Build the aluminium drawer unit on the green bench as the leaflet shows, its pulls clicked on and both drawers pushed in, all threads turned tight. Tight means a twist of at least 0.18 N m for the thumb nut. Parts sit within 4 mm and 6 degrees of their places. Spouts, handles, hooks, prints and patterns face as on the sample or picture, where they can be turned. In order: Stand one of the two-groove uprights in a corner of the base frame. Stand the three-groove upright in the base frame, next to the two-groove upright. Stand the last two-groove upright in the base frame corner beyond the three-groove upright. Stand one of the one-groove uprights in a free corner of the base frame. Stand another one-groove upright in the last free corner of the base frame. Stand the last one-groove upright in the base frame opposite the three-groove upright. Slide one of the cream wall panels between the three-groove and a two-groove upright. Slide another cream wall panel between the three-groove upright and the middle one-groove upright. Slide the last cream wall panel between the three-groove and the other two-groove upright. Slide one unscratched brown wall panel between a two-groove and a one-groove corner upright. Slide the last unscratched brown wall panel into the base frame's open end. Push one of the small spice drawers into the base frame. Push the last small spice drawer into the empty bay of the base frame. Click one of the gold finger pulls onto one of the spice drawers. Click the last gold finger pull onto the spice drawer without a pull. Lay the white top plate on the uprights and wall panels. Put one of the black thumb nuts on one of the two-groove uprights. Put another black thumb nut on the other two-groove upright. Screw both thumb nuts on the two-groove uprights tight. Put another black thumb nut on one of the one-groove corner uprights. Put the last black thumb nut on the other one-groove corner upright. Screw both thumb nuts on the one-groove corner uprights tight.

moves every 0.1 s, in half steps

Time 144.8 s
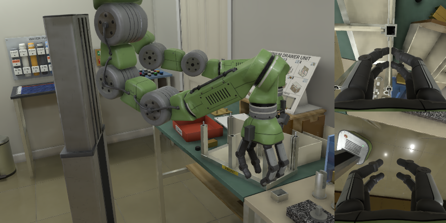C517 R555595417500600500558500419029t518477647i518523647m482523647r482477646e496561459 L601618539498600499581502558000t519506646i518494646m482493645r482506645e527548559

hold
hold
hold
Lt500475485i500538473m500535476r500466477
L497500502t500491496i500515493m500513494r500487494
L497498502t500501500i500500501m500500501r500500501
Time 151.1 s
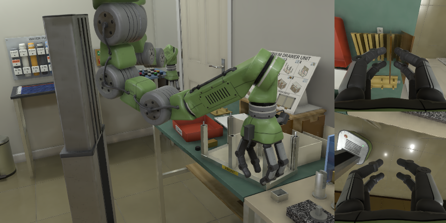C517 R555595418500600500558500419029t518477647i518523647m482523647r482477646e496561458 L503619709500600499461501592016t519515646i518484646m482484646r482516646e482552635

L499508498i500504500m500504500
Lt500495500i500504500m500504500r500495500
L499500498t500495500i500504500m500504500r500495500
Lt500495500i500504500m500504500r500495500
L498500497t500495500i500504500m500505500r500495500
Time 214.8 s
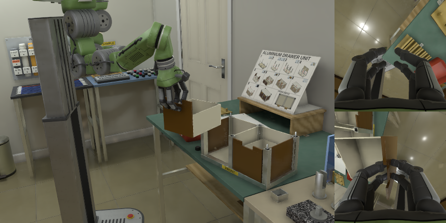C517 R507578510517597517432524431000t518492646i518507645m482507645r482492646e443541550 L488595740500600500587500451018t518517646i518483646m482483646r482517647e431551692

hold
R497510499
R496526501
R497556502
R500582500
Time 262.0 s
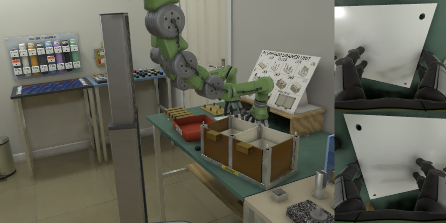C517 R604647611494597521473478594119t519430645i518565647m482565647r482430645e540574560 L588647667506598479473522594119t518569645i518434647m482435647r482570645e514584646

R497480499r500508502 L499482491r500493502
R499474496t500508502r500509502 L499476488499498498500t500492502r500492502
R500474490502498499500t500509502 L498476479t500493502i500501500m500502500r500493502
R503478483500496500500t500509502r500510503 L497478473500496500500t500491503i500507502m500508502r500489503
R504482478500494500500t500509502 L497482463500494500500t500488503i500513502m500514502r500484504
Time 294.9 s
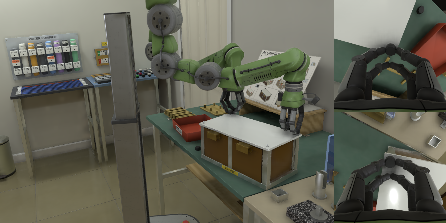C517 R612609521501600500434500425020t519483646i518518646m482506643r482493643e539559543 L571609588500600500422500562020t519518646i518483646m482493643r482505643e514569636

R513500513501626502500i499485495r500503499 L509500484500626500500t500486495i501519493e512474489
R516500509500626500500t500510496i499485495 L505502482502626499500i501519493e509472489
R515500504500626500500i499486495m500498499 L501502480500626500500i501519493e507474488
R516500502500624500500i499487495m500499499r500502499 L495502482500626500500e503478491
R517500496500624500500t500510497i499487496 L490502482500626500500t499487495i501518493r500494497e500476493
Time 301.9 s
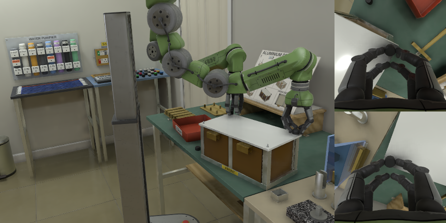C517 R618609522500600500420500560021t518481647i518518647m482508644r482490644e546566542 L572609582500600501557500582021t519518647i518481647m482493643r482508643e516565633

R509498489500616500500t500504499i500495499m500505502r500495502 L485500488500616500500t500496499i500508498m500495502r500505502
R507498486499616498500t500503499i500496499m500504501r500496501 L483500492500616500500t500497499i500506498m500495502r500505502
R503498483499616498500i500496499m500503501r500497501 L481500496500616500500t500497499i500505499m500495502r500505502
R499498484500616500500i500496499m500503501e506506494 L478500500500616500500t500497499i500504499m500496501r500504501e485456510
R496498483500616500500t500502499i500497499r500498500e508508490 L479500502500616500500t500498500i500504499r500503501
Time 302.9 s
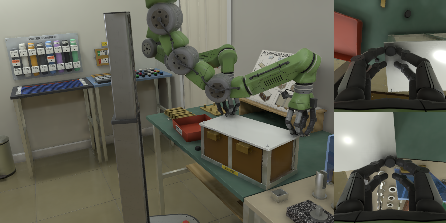C517 R617609514500600500591500541021t518482646i518519647m482509644r482489645e548570538 L564610582501600500545500411022t519519647i518481647m482485646r482517646e510556637

R479498497500616500500t500507498i499489496m500495498r500505498e490514500 L492500520501616502500t500490497i500513496m500510497r500490497
R478498500500616500500t500505498i499491497m500501500r500499500e494506499 L497500521501616502500t500489496i500513495m500509496r500490496e497504509
R479498505500616500500t500503499i499493498m500504502r500496502e493500500 L500500522500616500500t500491497i500510496m500504498r500496498e498508508
R481498508499614498500i499494498m500505502r500495502e492500503 L503500519500616500500t500493498i500507498m500498501r500502501e499510506
R482498512499612498500t500502499i499496499m500503501r500497501 L507500517500614500500t500495499i500505499m500497502e501498504
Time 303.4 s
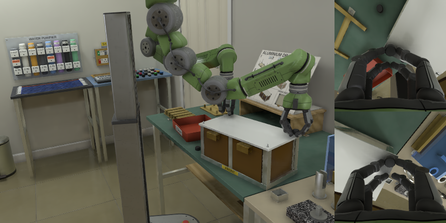C517 R613609514500600500582500443022t518481647i518519647m482511645r482488645e544572539 L564610587500600500446500416021t519519647i518482646m482492643r482509644e508558640

R486498512500594500500t500501500i500498500m500499500r500501500e493508504 L507498514500596500500t500498499i500502499m500499500r500501500e503500501
R492498510500568500500t500499500i500501500m500497499r500503499 L507498510500568500500t500501500i500501500m500501499r500499499e504502499
R496496505500520500500m500499499r500501499 L502498503500518500500t500501500i500499500m500501499r500499499
R499496498500472500500t500499500i500502500m500501499r500499499 L494496499500470500500t500502500i500499500m500499500r500501500
R506496494500426500500t500498500i500502500m500503500r500497500 L488496493500428500500t500502500i500497500m500498500r500502500
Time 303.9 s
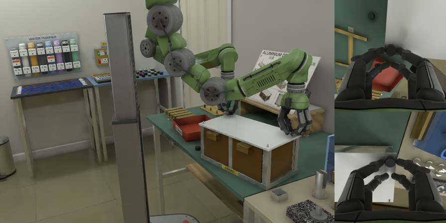C517 R612609515500600500567500426025t518480647i518521647m482510644r482488644e543573539 L565609588500600500429500429025t519521647i518481647m482491643r482510643e509558640

R509496492500398500500t500495500i500505500m500507501r500493501 L488498489500400500500t500504500i500495500m500493501r500507501
R514496493500388500500t500497500i500503500m500511502r500491502 L490500485500388500500m500489502r500511502
R517498496500386500500m500510502r500491502 L494500485500384500500m500488503r500511503e507512488
R517498500500384500500m500508502 L498498482500384500500t500500499m500491502r500508502
R515498504500384500500r500496501 L500498483500384500500r500505501
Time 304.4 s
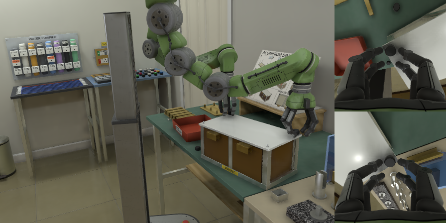C517 R616609514500600500599500517032t518476647i518524647m482522646r482478646e546569538 L563609583500600500521500402033t519525647i518476647m482478646r482522646e510562637

R513498508499384498500 L504500485499384498500m500497501
R512496511499384498500m500502500r500498500 L507498488499384498500
R510496515500384500500 L510498491500384500500
R508498519500384500500 L512498492500384500500
R505498518500384500500 L515498494500384500500
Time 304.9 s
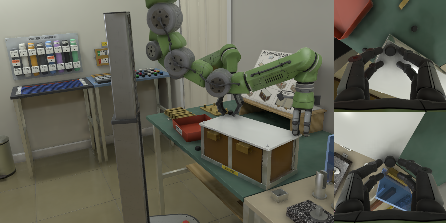C517 R620609517500600500535500594032t518476647i518524647m482524646r482476646e548565539 L566609580500600500595500469033t519524646i518476647m482476647r482524646e514567633

R502498521500386500500 L516498499499384498500
R497498521500386500500 L517500503499384498500
R492498520499384498500 L514500507500386500500
R491496518499384498500e492500506 L512498511500386500500e511502498
R487498516500384500500 L512498514500384500500e508498502
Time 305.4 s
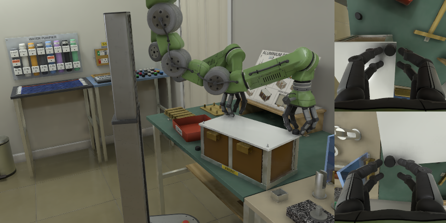C517 R619609521500600500438500579032t518476647i518524647m482524646r482476646e546564541 L571609581500600500576500565033t519524646i518476647m482476647r482524646e517570631

R485498513498384501500e495496503 L508498516499384498500e505498504
R481498511500384500500 L507498517499384498500
R480500509500384500500 L503500519500384500500
R479498505500384500500 L499500520500384500500
R481498501500384500500 L496498519500386500500
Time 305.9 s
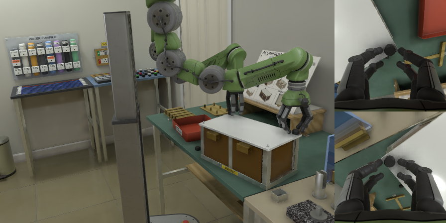C517 R615609523500600500401500486032t518476647i518524647m482524646r482476646e542562543 L572609585500600501482500598033t519524646i518476647m482476647r482524646e517572633

R481498496500384500500 L492498517499386498500
R483498492500386500500 L490500517499384498500
R483498490500386500500 L484502516500384500500
R487500487500384500500 L482502512500384500500
R488500486498386501500t500502500i500498500m500498500r500502500 L482500510500388500500t500498500i500502500m500501500r500499500
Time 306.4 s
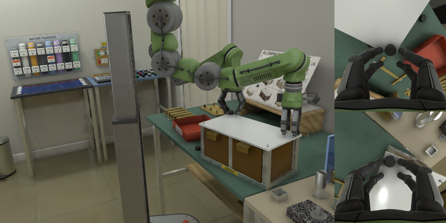C517 R611609520500600500461500408032t518476647i518524647m482524646r482476646e538559543 L569610589500600500406500535033t519524646i518476647m482476647r482524646e515575635

R494500487500404500500t500504499i500494498m500496499r500504499 L485500506500406500500t500496499i500507498m500506498r500495499
R498500489500428500500t500501500i500498500m500499500r500501500 L487500502500428500500t500499500i500502500m500501500r500499500
R499498496500460500500m500499500r500501500 L491500501500460500500t500496499i500506498m500507498r500494499
Rr500500501 L496498501t500500501i500498501m500498501r500501501
R498496501499498498500
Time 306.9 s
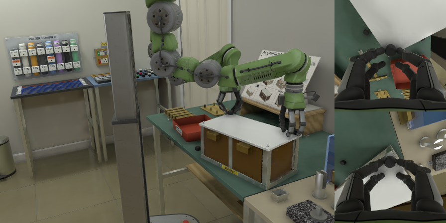C517 R611610518500600500503500400028t518478647i518522647m482522646r482478646e538557542 L567610589500600501400500492024t519521646i518480646m482481645r482520646e513575636

R497498502 Lt500502501i500497501
hold
R498498504500504500500t500502500i500497500m500499501r500503500 Lt500497500i500502500m500502500r500498500
R499496506500522500500t500505500i500495500m500496501r500505500 L501498502497522499500t500496499i500505499m500505499r500495499
R498496508500548500500m500495500 L507498503497548499500t500485494i500521492m500520492r500480492
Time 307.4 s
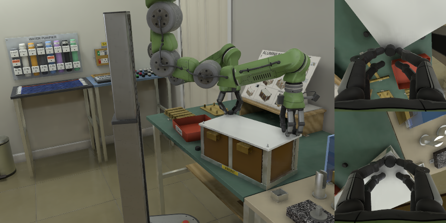C517 R611609518500600500493500400024t518480647i518520647m482520647r482481647e538557542 L568610589500600500400500503023t519519646i518480646m482481646r482518646e513575636

R500498514500582500500t500507497i500489496m500490496r500510496 L511498502500582500500t500499500i500501500m500503500r500497500
R503498519500608500500t500515494i500478490m500480491r500521491 L513498498500608500500t500492498i500511497m500507498r500493498
R508498519500622500500t500516493i500476489m500480491r500521490 L514498493500620500500t499483493i500524490m500514494r500486494
R511498517500624500500t500514494i500480491m500489495r500511495 L512498489499624498500t499479491i500530486m500521489r500479489
R513498513500626500500t500513495i500481492m500494498r500506498 L510498486499626498500t500484493i500524489m500511494r500489494
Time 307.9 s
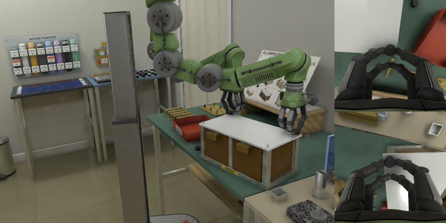C517 R613610522499600500413500451019t518482646i518517646m482507642r482495641e540561543 L572610587500600500447500585020t518517646i518482646m482494641r482505641e515571635

R516496509499626498500t501511496i500484494m500497499r500503499 L506498484499624498500t500488495i500518492m500504498r500495498
R517496503499626498500t501510497i500485495m500498500r500502500 L500498483500624500500t500491497i500514495m500501500r500499500
R517498500500624500500t500509497i500487496m500500501r500500501 L496498483500624500500t500492497i500512496m500499501r500502501
R517498496500624500500t500508498i500489497m500501501r500499501 L493498483499624498500t500493498i500511496m500498501r500502501
R513498491500624500500t500506498i500491497m500503501r500497501 L490498485499624498500t500494498i500510497m500497501r500503501
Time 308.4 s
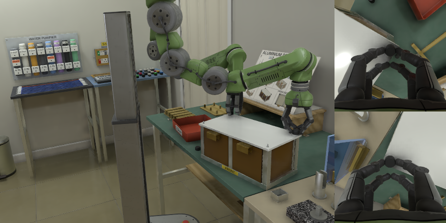C517 R618610522500600500417500556020t518482647i518518647m482508643r482493643e545563542 L572610582500600500552500585021t519518646i518481646m482492643r482508643e517566633

R511498488499626498500t500504499i500493498m500505502r500495502 L485498488499626498500t500494498i500508497m500497501r500503501
R507498486500626500500i500494499m500505502r500495502 L482498491500626500500t500495498m500497501r500503501
R503498483500624500500t500503499i500495499m500505502r500495502 L479498495500624500500
R500498483500624500500t500503499i500496499m500504501r500496501 L479500497499624498500t500494498i500510497m500500499r500499500
R495498482500626500500i500496499 L478500503499624498500t500492497i500513496m500503499r500497499
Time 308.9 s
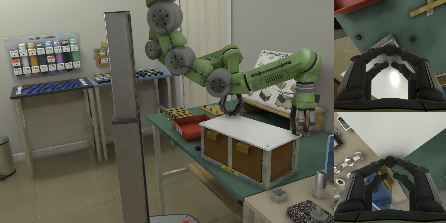C517 R620610518500600500514500599021t518481647i518519647m482515646r482487646e548565540 L567610580500600499600500490022t519518646i518481646m482490643r482510644e514562634

R492498484500626500500t500502499m500502500r500498500 L478498507502624499500t500491497i500514495m500505498r500495498
R487498485500624500500 L479498512502624499500
R484498487500624500500t501504499i500493498m500498500r500502500e498508497 L483498514500624500500m500502499r500498499e484462516
R480498492498624501500t501507498i500490496m500494498r500506498e491514497 L486498519500626500500t500492497i500511496m500499500r500501500e485468517
R478498496497624499500t500509497i500486495m500491497r500509497e490514500 L490498521500626500500m500498501e488492515
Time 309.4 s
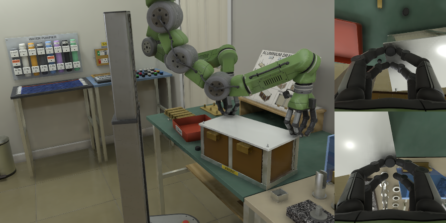C517 R617610514500600500595500531021t519482647i518518647m482512645r482489645e547568538 L563610583500600500535500406021t519519646i518482646m482492642r482507642e510556637

R478500500500626500500t500507497i500489496m500495498r500505498e494510499 L493500522500624500500t500493498i500510497r500502501e493508512
R478498503500626500500t500505498i500491497m500501500r500499500e487512502 L497498521500624500500t500492497r500501500e495504511
R478498507500624500500t500504499i500493498m500504502r500496502e494506502 L502498521500624500500i499511496m500501500e498504508
R481498511500622500500t500503499i500495498r500496501 L506500520500622500500t500493498i500509497e499498506
R485498513500602500500t500501500i500498500m500499500r500501500e495506503 L507498514499602498500t500498499i500503499m500501500e502498503
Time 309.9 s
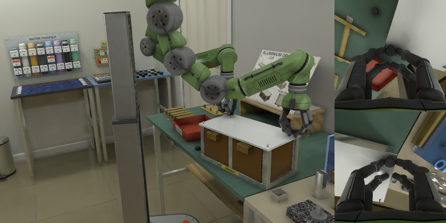C517 R612610515500600500571500429021t518481647i518519647m482512645r482489645e544571539 L564610587500600500433500425021t519519646i518481646m482492643r482508643e508557640

R491498511500574500500t500500499i500501500m500497499r500503499e497502502 L507498510499574498500t500501500i500499500m500499500e503502501
R496496505500522500500t500499500m500498499r500502499 L501496504500522500500t500501500i500499500m500498500r500501500e503506498
R501494497499470498500t500498500i500501500m500501499r500499499 L494494499500472500500t500502500i500499500m500497500r500502501
R504494492499426498500t500498500i500502500m500503500r500497500 L490496492500428500500t500502500i500498500m500496501r500503501
R509496492500400500500t500495500i500505500m500507501r500493501 L488498489500400500500t500504500i500496500m500493501r500507501
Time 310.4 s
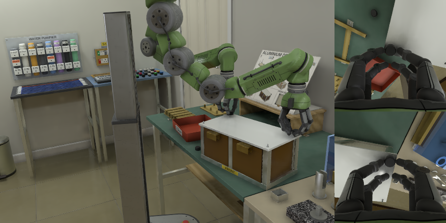C517 R612609515500600500573500432026t518479647i518521647m482511644r482490643e543571539 L564609587500600499436499423026t519522647i518479647m482489643r482510643e508559640

R513498494500386500500m500510502r500489502 L488500486500386500500m500490502r500510502e503512491
R517496496500384500500t500498500i500502500m500509502r500489502 L493498483500382500500t500502500m500490502r500510502
R517496500500382500500m500507502r500492502 L499498484500382500500m500493502r500508502
R516498506500384500500r500495501 L502500484498384501500m500495502r500505502
R516498509499384498500m500503501 L504498485498384501500r500503501
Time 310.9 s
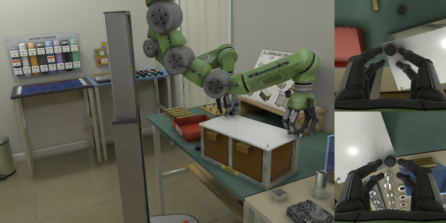C517 R617609514500600500593500538033t518475647i518524647m482523647r482477646e546566538 L564609582500600499542499409033t519525647i518476647m482477646r482523646e510563637

R512498511499384498500m500502500 L508498487500384500500
R510496515499384498500e512506504 L510498491500382500500r500501500e511506488
R508496516500384500500 L512498492500382500500
R505498518500382500500 L514498495500384500500
R502498521500382500500 L518496498500384500500
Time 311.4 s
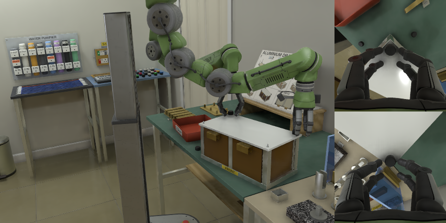C517 R620609517500600500514500599033t518475647i518524647m482524647r482476646e548565539 L567609580500600500600500491033t519525647i518476647m482476647r482524646e514565633

R496500522500384500500 L517502503498382501500
R493498522500384500500 L514502507498382501500
R489500519500384500500 L512502511500384500500
R487500516500386500500t500502500i500498499m500498500r500501500 L512500514500386500500t500498500i500502500m500502500r500498500
R486500512500404500500t500504499i500493498m500494499r500505499 L507500514500404500500t500496499i500506499m500506499r500495499
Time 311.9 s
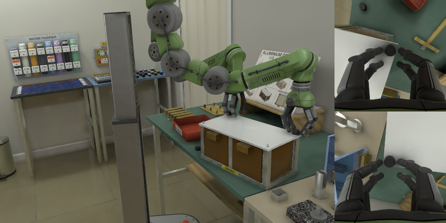C517 R618609522500600500423500564030t518477647i518523647m482523646r482477646e546563542 L571610582500600499559501581031t519524647i518477647m482477647r482523646e517570632

R487500506499428498500t500501500i500498499m500499500r500501500 L503500512500430500500t500498500i500502500m500501500r500499500
R492498503500460500500t500504499i500493499m500494499r500506499 L500500507500460500500e501498502
R497498502500484500500t500500501i500502501m500501501r500499501e500500500
Li500499500m500499500
R497500502
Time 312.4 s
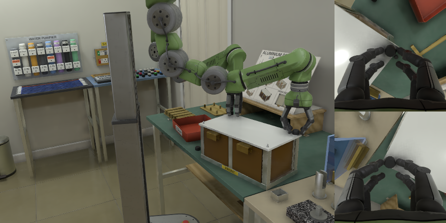C517 R617610522500600500409500542027t518478647i518521647m482521647r482479647e544563542 L572610583500600500537500593028t519522647i518478646m482478647r482522646e517571632

Rt500499500i500502500
R497498502500504500500t500503500i500498500m500497500r500502500 L497498502500502500500t500498500i500502500m500502500r500499500
R501496502500522500500t500504499i500495499m500494499r500505499 L496498498500522500500t500495500i500505500m500505500r500496500
R506496501500546500500t500514495i500481493m500481492r500519493 L496498493502546499500
R508498497500576500500t500501500i500497500m500498500r500503500 L493498490502576499500t500496499i500505499m500505499r500496499
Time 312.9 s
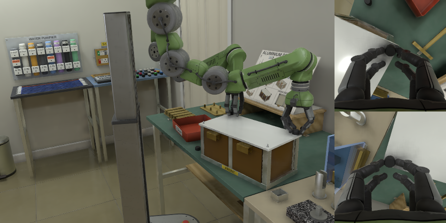C517 R618610522500600500421500561020t518481646i518518646m482510643r482489643e545563542 L572610582500600500557500582023t519519647i518481647m482482646r482519646e517570632

R509498492499600498500t500508497i500491497m500494498r500506498 L488498489500600500500t500486494i500520492m500519492r500481493
R508496487499614498500t500514495i500483493m500490496r500510496 L483500492500614500500t499477489i500532483m500530484r500470485
R504498485500616500500t500515494i500480492m500485493r500513494 L482498495500616500500t499481491i500526487m500521489r500479489
R500496486500616500500t500514495i500482493m500491496r500508496 L480498499500616500500t500483493i500524490m500509496r500490496
R496496483500616500500t500511496i500486495m500496499r500503499 L479498502500618500500t500486495i500520492m500505498r500494498
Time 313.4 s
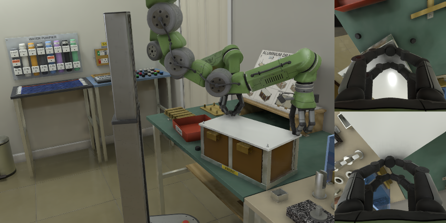C517 R620610518500600500509500600020t518482646i518517646m482505642r482493642e548565540 L568610580500600500600500496019t519517646i518482646m482495641r482506642e515566632

R493496486500618500500t500509497i500488496m500499500r500500501 L480496506500618500500t500488496i500517494m500503500r500496499
R488496486500618500500t500508498i500490497m500501501r500498501 L480496509500616500500t500490497i500515495m500501501r500498500
R485496488500616500500t500507498i500492498m500503501r500497501 L483498514500616500500t500491497i500513496m500499501r500501501
R483498490500616500500t501505498i500494498m500504501r500496501 L486498515500618500500t500493498i500510497m500497501r500503501
R481498493500616500500t501504499i500495499m500505502r500495502 L488498518500618500500t500495499i500508498m500495502r500505502
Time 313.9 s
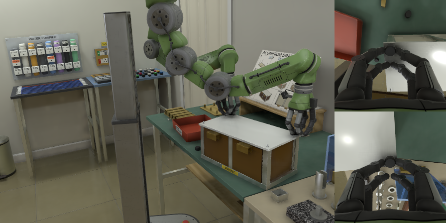C517 R617610514500600500591500542021t518482647i518519646m482509644r482489644e547568538 L564610582500600500546500411021t519518647i518481647m482492643r482509643e511562636

R479498497500618500500t500503499i500496499m500505502r500495502 L492498520500618500500t500496499i500506498m500494502r500506502
R479498502500618500500 L497498521500616500500t500497499i500505498m500495502r500505502
R480498506500616500500i500496499 L499498520500616500500m500496501r500504501
R480498509500616500500t500502499m500502500r500498500 L503500519500616500500t500497499i500504499m500497501r500503501
R482498512500614500500i500497499m500501500r500499500 L507500517500614500500t500498499i500503499
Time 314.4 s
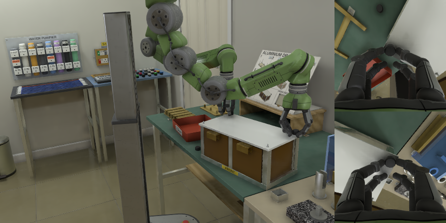C517 R613610515500600500582500443022t518482647i518520647m482513645r482485645e544572539 L564610587500600500447500415022t519518647i518481647m482486645r482515646e508558639

R487498513500596500500t500501500i500499500 L509498513500596500500t500499500i500501500m500501500r500499500
R492498510500568500500t500499500i500499500m500499500r500501500 L507498510500570500500t500501500i500499500
R496496505500520500500t500498500i500501500m500501500r500499500 L501496504500520500500t500501500m500500499r500500499
R501494497500470500500t500498500i500501500m500502500r500498500 L493496500500470500500t500502500i500498500m500498500r500502500
R504494492500426500500t500497500i500502500m500503500r500497500 L488496493500428500500t500502500i500497500m500497500r500503500
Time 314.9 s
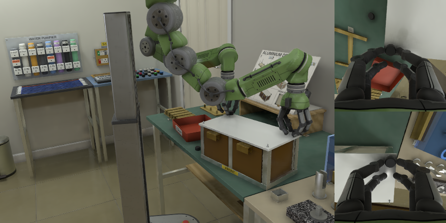C517 R612609516500600500562500422025t518480647i518521647m482514645r482484645e543573539 L565609588500600500425500434025t519521647i518480647m482486645r482515645e508556640

R509496492500400500500t500495500i500505499m500507500r500494500 L488498489500400500500t500504500i500495500m500493501r500506501
R513498494500388500500t500497500i500503500m500508501r500494501 L490498485500386500500i500497500m500492501r500507501
R517496496500384500500i500502500m500507501r500495501 L494498485500384500500r500506501
R517498500500384500500r500496501 L498498482500384500500m500496501
R515498504499384498500 L500498483499384498500t500500499r500502500
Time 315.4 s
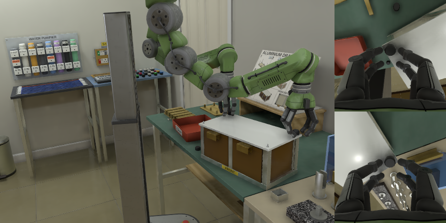C517 R616609514500600501599500517033t518476647i518525647m482523646r482477646e546569538 L563609583500600500522500402033t519524647i518476647m482477646r482523646e510561637

R514496507499384498500 L504500485499384498500m500498500
R512496511499384498500 L507500488500384500500m500499500r500501500
R510496515500384500500 L510498491500384500500
R508498519500384500500 L514498493500386500500
R505498518499386498500 L517498496500386500500
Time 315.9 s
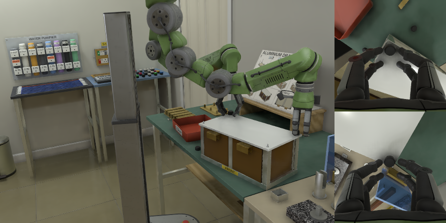C517 R620609517500600501535499593033t518476647i518525647m482523646r482476647e548566539 L566609580500600500595500468033t519524646i518476647m482476646r482524646e513565634

R501498519499386498500 L516500499500384500500
R497498521500384500500 L514498503499384498500
R495498521500384500500 L513498505499384498500
R489498519499384498500 L514498510500384500500
R487496516499384498500 L512500514500384500500e511508498
